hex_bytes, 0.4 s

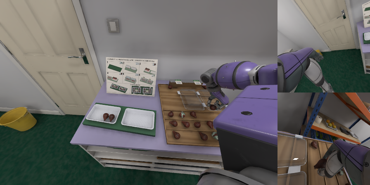R 477 478 389, 0 100 0, 80 0 -60, 19, tips 15 23 124, 14 70 125, 7 44 65, -10 42 57. L -546 177 -119, 0 100 0, 57 0 -82, 96, tips 15 12 123, 21 -106 124, 4 -106 125, -13 -107 122. Base. Head -34 42. Camera 1358, 0 67 74, 100 0 0

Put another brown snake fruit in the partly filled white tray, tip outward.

70443F7E6800812451F5E80080080080080080080080D7F680080D7E7800800800800800800000800800800800800800800800800800800800800800800800800
